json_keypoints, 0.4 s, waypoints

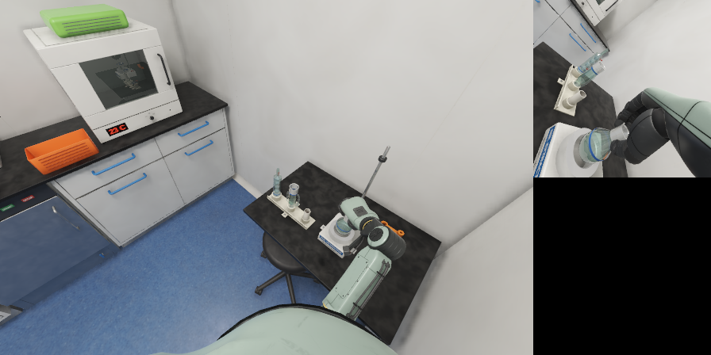R 652 -78 182, 44 -7 -89, 72 62 31, 24, tips 20 32 148, 30 74 150, 8 76 149, -14 52 67. Base. Camera 104 31 883, 64 27 -72, 39 -92 0
{"arm": {"points": [598.8, -70.0, 289.1, 635.8, -92.2, 174.9, 667.7, -64.6, 188.6], "thumb": [20.0, 31.6, 148.4], "index": [30.4, 73.9, 150.1], "middle": [7.9, 76.2, 149.1], "ring": [-13.6, 52.1, 67.3]}, "base": [0.0, 0.0, 0.000]}

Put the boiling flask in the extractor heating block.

{"arm": {"points": [600.0, -68.3, 274.4, 641.6, -87.5, 162.5, 663.3, -69.1, 171.3], "thumb": [21.7, 48.5, 143.7], "index": [28.7, 63.4, 146.9], "middle": [7.8, 70.8, 147.2], "ring": [-13.6, 52.2, 67.3]}}
